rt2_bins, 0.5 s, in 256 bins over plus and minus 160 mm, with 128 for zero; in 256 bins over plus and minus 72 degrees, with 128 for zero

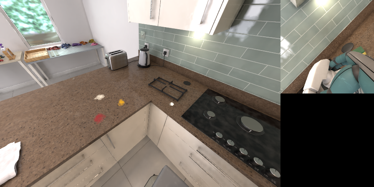R 467 -404 262, 71 69 -14, 65 -72 -24, 47, tips 12 8 104, 17 64 105, 4 71 105. Base. Head 43 43. Camera 0 213 620, 54 50 -68, 68 -73 0

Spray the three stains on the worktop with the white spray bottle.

0 128 128 128 128 128 128 153 128 128 128 128 128 128 128 128 128 131 138 127 128 128
